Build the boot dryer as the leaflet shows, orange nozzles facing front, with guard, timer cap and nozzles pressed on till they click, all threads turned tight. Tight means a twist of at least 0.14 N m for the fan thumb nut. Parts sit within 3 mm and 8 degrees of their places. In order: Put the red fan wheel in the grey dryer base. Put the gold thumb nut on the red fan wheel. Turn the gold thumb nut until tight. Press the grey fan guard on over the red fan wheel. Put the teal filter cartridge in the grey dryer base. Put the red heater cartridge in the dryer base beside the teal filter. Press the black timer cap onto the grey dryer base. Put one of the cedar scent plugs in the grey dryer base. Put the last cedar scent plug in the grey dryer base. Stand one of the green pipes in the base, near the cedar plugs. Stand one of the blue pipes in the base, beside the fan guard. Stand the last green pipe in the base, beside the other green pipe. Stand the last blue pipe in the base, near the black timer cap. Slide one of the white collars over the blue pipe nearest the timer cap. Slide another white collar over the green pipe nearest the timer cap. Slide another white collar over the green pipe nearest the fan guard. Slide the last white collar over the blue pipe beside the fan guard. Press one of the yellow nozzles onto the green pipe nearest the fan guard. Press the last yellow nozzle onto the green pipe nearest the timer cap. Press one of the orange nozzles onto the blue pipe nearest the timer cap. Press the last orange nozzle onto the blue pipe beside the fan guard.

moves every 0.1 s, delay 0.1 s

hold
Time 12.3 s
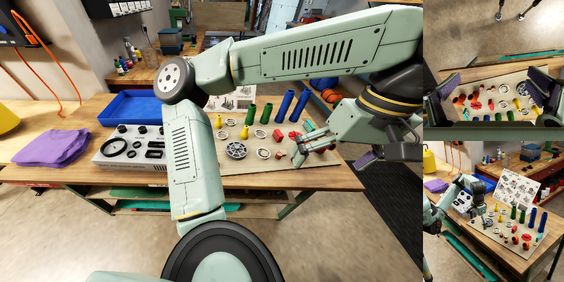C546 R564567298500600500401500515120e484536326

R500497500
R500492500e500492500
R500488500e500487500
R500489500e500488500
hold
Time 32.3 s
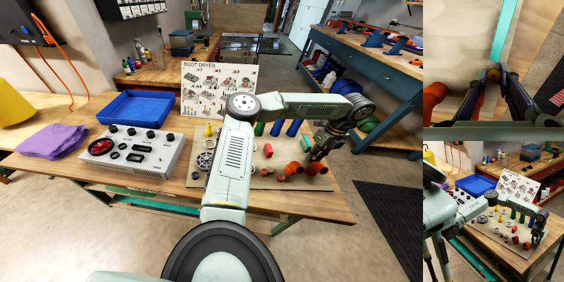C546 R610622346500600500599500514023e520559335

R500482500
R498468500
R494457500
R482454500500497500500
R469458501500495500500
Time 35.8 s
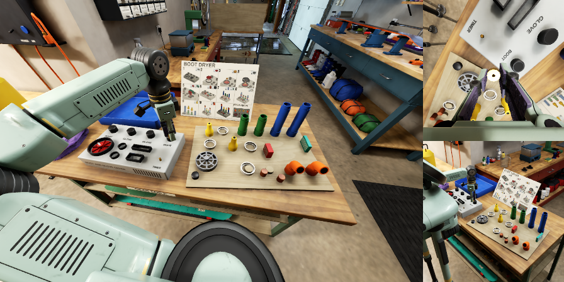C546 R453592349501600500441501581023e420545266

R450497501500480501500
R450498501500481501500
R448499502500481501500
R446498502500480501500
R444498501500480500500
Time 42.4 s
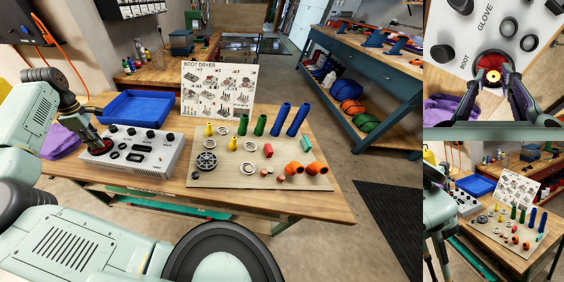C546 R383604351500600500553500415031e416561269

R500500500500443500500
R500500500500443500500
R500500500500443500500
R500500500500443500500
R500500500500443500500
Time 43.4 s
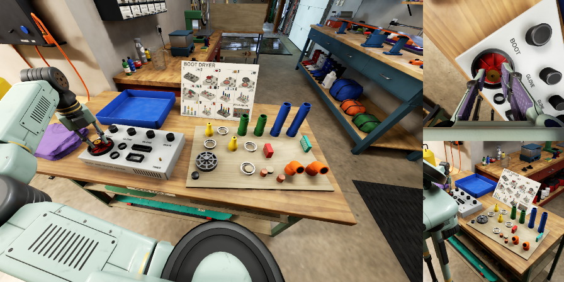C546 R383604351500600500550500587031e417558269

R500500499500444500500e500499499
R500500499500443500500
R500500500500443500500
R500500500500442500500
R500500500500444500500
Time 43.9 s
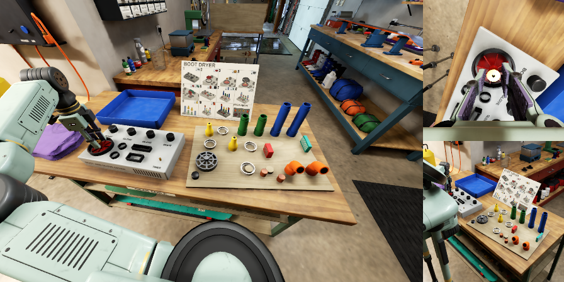C546 R383604351500600500452500588031e417556268

R500500500500442500500
R500500500500443500500
R500500500500443500500
R500500500500447500500
R500500500500465500500
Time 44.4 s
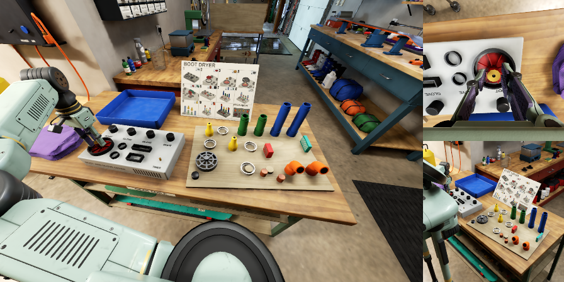C546 R383604351500600500400500499031e418553268

R500500500500487500500
R500500500500498500500
hold
R500500500500504500491
R500500500500523500500
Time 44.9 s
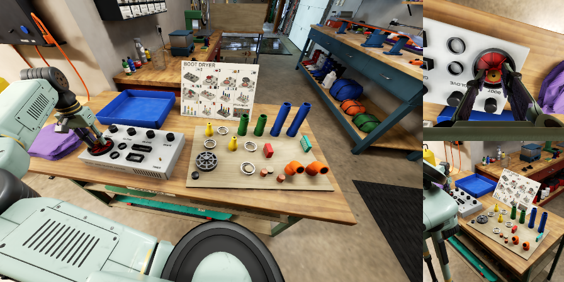C546 R383604351500600500400500496031e418553268

R500500500500544500500
R500500500500554500500
R500500501500557500500
R500500501500558500500
R500500501500558500500
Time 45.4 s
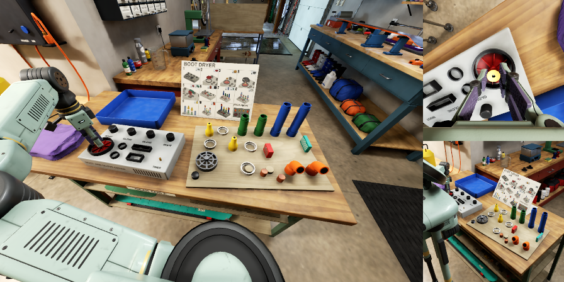C546 R382604351500600500444500583023e417555268

R501500501500557499500
R501500501500557500500
R501500501500558500500
R501500501500557500500
R501500501500558499500
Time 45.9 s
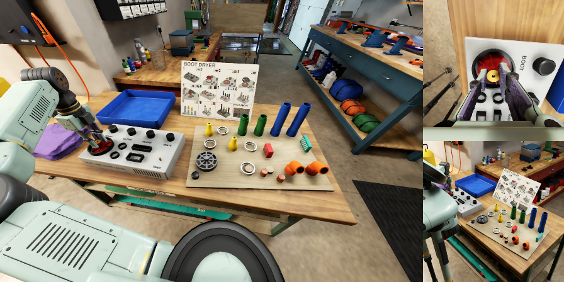C546 R382604351499600500533500595023e417557269

R501500500500558499500
R501500500500558499500
R501500500500557500500
R501500500500557500500
R501500500500557499500
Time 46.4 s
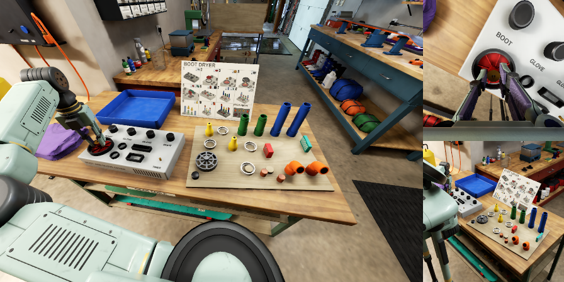C546 R383604351499600500598501519023e417559269

R501500500500557499500
R501500500500558500500
R500500500500557500500
R500500500500557500500
R500500500500558500500
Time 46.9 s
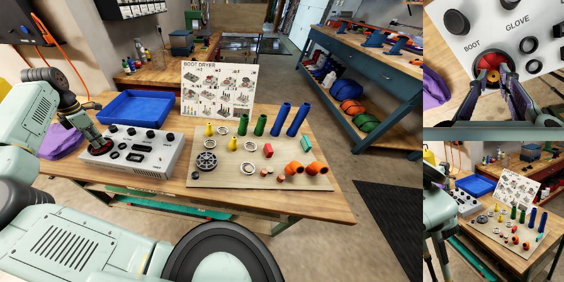C546 R383604351500600500559500420023e416560269

R500500500500557500500
R500500500500558500500
R500500500500558500500
R500501500500558500500
R500501500500558500500
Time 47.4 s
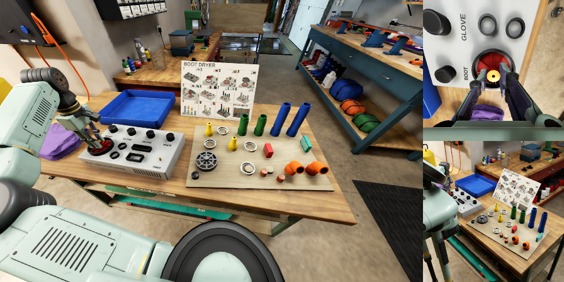C546 R383604351500600500471500404023e416561269

R500501501500557500500
R500501501500554500500
R500501501500534500500
R500500501500514500500
hold
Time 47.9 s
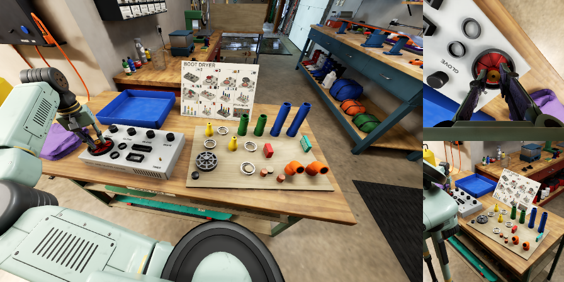C546 R383604351500600500415500447023e416562269

hold
R500500501500477500507
R500500501500454500500e500502501
R500501501500442500500
R500501500500443500500
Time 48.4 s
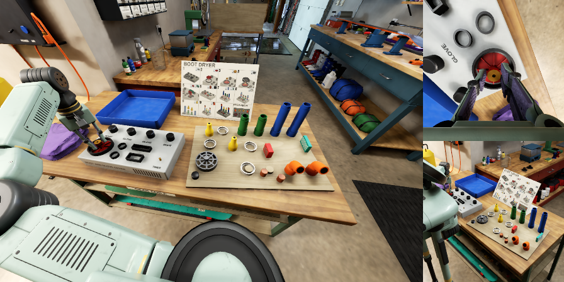C546 R383604351500600500453500412030e416562269

R500500500500443500500
R500499499500442500500
R500500500500442500500
R500500500500443500500
R500500500500442500500
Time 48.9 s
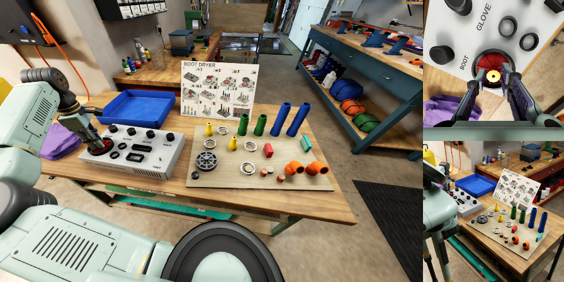C546 R383604351500600500551500414030e416561269

R500500500500442500500
R500500500500443500500
R500500500500444500500
R500500500500442500500
R500500500500443500500
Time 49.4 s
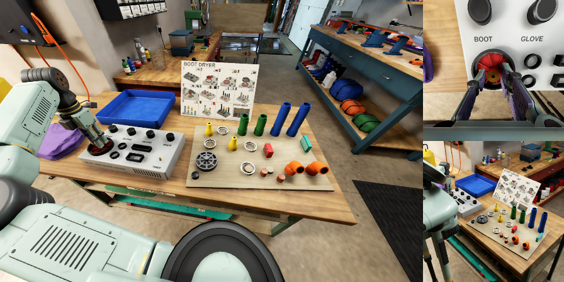C546 R383604351500600500600500500030e416559269

R500500500500443500500
R500500500500442500500
R499500500500442500500e500500499
R500500500500443500500
R500500500500443500500
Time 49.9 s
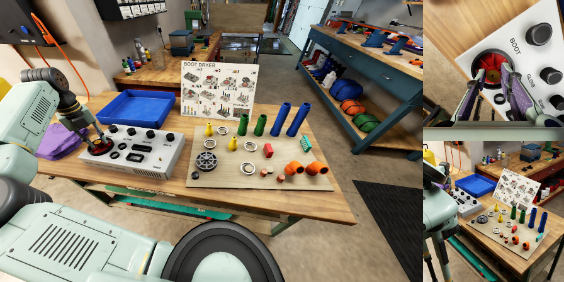C546 R383604351500600500551500586030e417559269

R500500500500442500500
R500500500500443500500
R500500499500443500500
R500500500500443500500
R500499500500443500500
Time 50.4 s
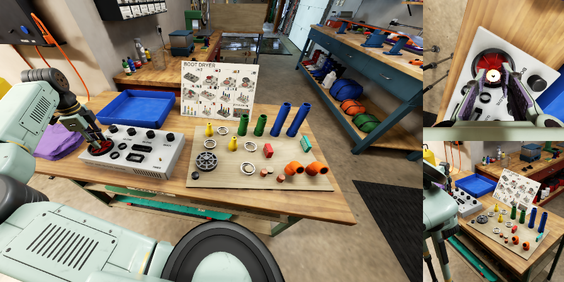C546 R383604351500600500452500588030e417556268

R500499500500443500500
R500500500500442500500
R500501500500443500500
R500500500500447500500
R500500500500465500500
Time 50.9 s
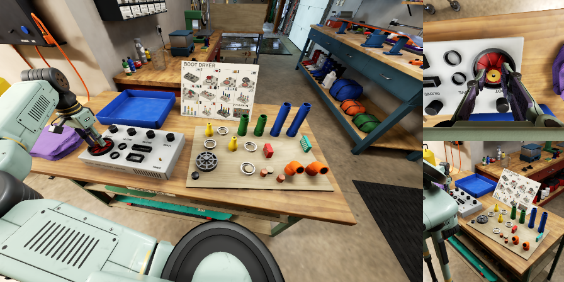C546 R383604351500600500400500505030e418554268

hold
hold
R500500500500500500500
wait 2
R500500500500523500491
R500500500500546500500
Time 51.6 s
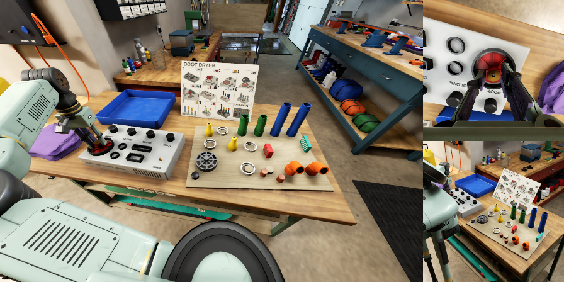C546 R383604351500600500400500505030e418553268

R500500500500557500500
R500500500500558500500e498508500
R500500500500557500500
R500500500500557500500
R499500500500558500500
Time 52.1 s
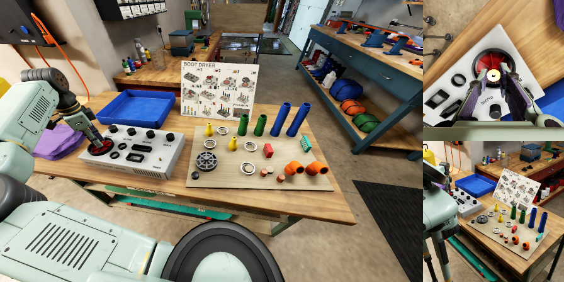C546 R383604351500600500453500588023e417557268

R499500500500558500500
R499500501500558500500
R499500501500557500500
R500500501500557500500
R500500501501558500500
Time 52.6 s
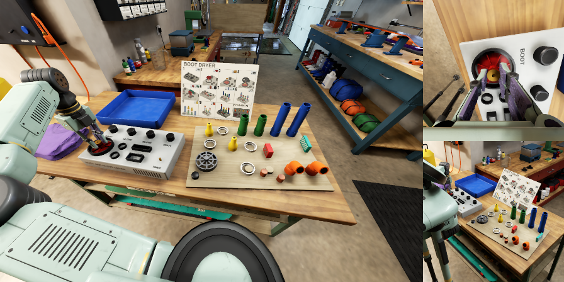C546 R383604350500600500551500586023e417558269

R500500501501559500500
R500500501500557500500
R500500501500558500500
R500500501501557500500
R501500501501559500500
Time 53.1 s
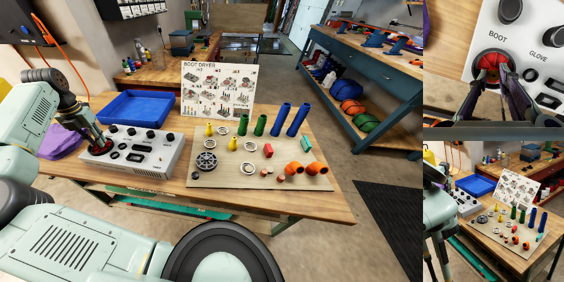C546 R382604350500600500600500499023e416560268

R501500501500558500500
R501500501500558500500
R501500501500557500500
R501500501500557500500
R501500501500558500500
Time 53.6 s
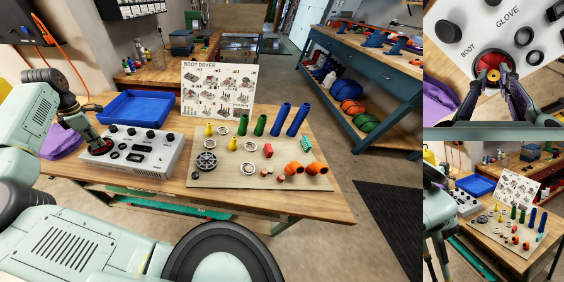C546 R382604351500600500551500414023e416561269

R501500501500558499500
R501501500500558499500
R501501500500557500500
R501501500500557500500
R501501500500557500500
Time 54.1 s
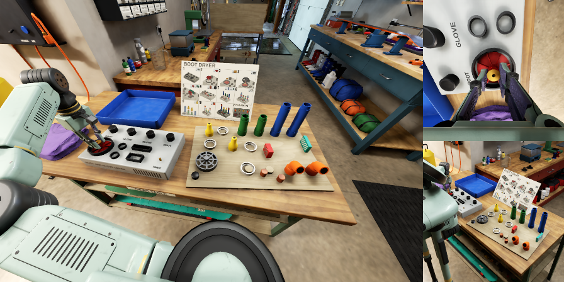C546 R382604351500600500443500418023e416562269

R501501500500555500500
R501501500500536500500
hold
hold
hold
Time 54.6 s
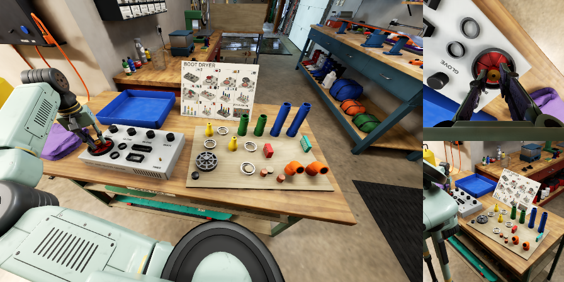C546 R383604351500600500415500448023e416562269

R500500499500477500508
R500500499500454500500
R500501499500443499500e499502502
R501501500500442499500
R501501500499441500500
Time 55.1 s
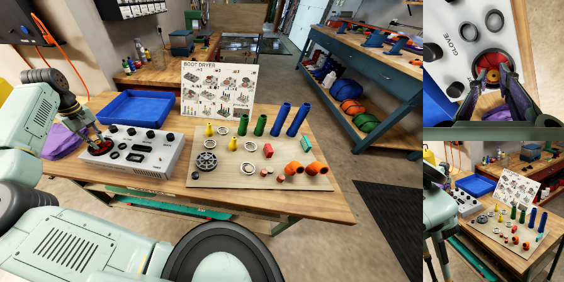C546 R382604351500600501470501405023e416563269

R501501500499441500500
R500500500500441500500
R500499500501442500500
R500499500500443500500
R500500500500442500500
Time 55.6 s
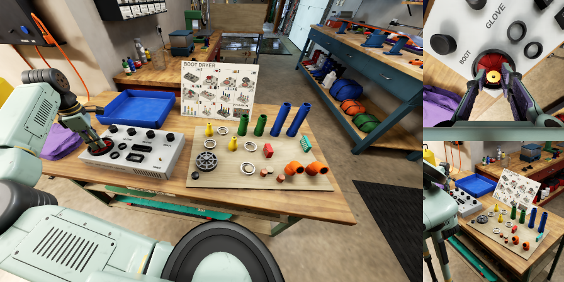C546 R383604351500600500575500434031e416561269

R500500500500442500500
R500500500500443500500
R500500500500442500500
R500500500500444500500
R499500499500443500500
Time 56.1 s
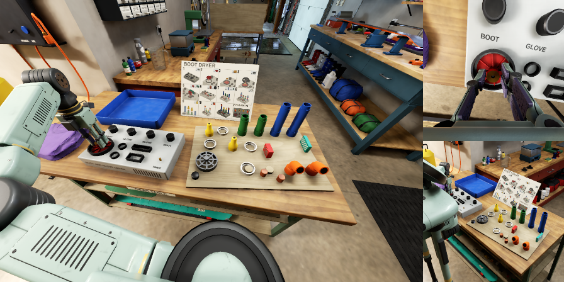C546 R383604351500600500598500520031e416560269

R499500500500442500500
R500500500500443500500
R500500500500442500500
R500500500500443500500
R500500500500442500500e500500500
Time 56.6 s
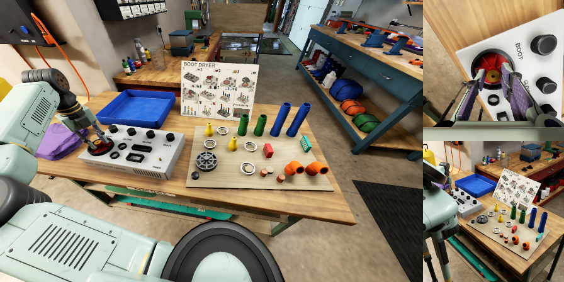C546 R383604351500600500532500595031e417558268

R500500500500443500500
R500500500500443500500
R500499500500442500500
R500500500500442500500
R500500500500443500500
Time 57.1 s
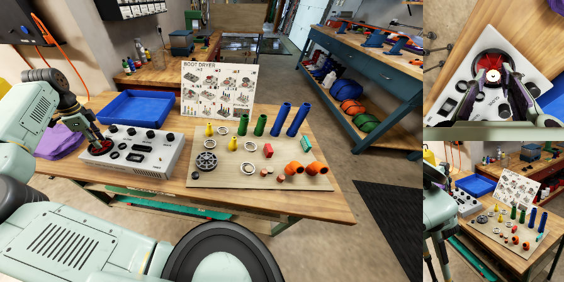C546 R383604351500600500428500569031e417557268

R500500500500442500500
R500500500500443500500
R500500500500446500500
R500500500500466500500
R500500500500487500500
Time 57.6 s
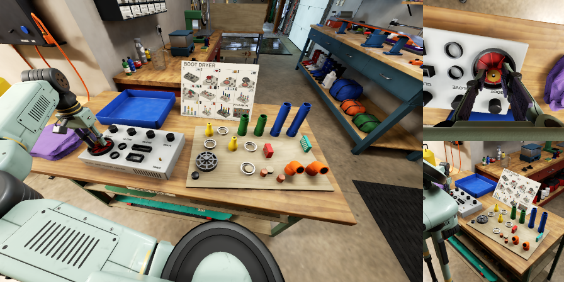C546 R383604351500600500400500496031e418554268

hold
hold
R500500500500524500491
R500500500500547500500
R500500500500558500500
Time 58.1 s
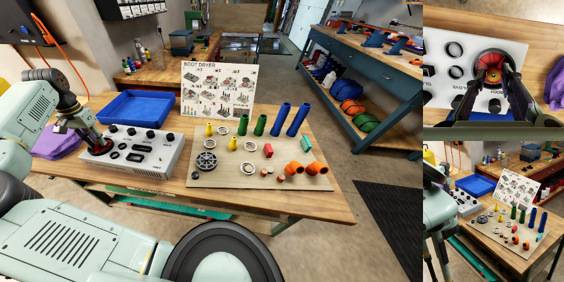C546 R383604351500600500403500525026e417555268

R500500500500557500500
R499500500500558500500
R499500500500558500500
R499500500500557500500
R499500500500558500500
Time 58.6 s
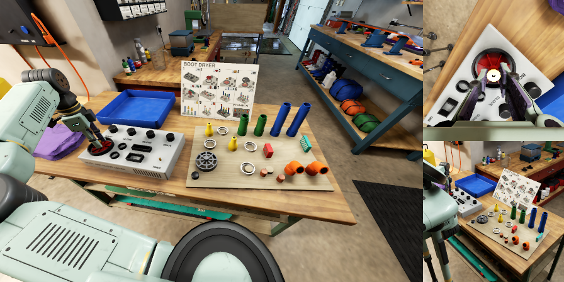C546 R383604351500600500483500598023e417557268

R499500501501558500500
R499500501501557500500
R499500501500558500500
R500500501500557500500
R500500501501558500500
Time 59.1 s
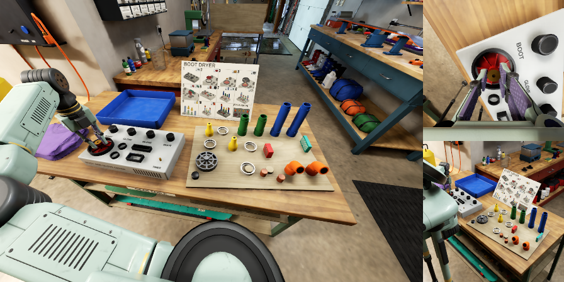C546 R383604350500600499568500573023e417559269

R500500501501558500500
R500500501500557500500
R501500501500557500500
R501500501501558500500
R501500501501558500500
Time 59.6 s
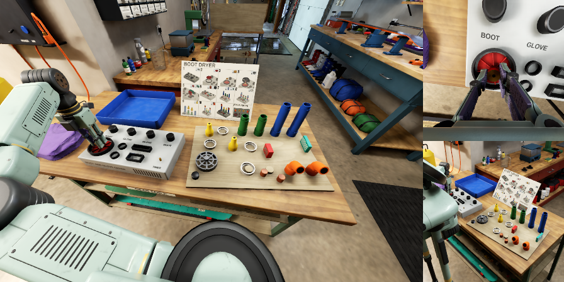C546 R382604351500600500598500479023e416560268

R501500501500559500500
R501500501500557500500
R501501501500558500500
R501501500500557500500
R501501500500558500500
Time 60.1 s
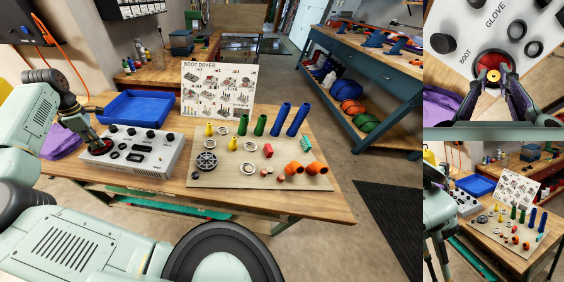C546 R382605351499600500521500402023e416561269

R501501500500558499500
R501501500500558499500
R501501500500557500500
R501501500500557500500
R501501500500554500500
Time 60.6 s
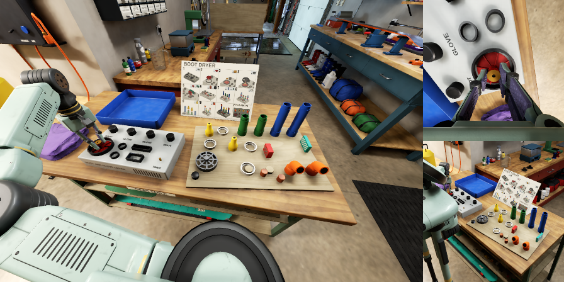C546 R383605351500600500434500425023e416562269

R500501500500535500500
R500501500500514500500
hold
hold
R500501500500478500507
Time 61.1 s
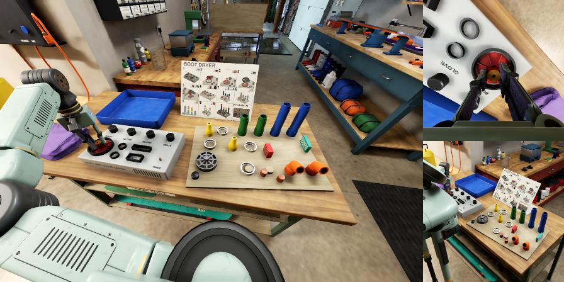C546 R383605351500600500414500449023e416563269

R500501500500456500500e500501499
R500500500500447500500
R500499500500447500500
R500499500500446500500
R500500500500446500500
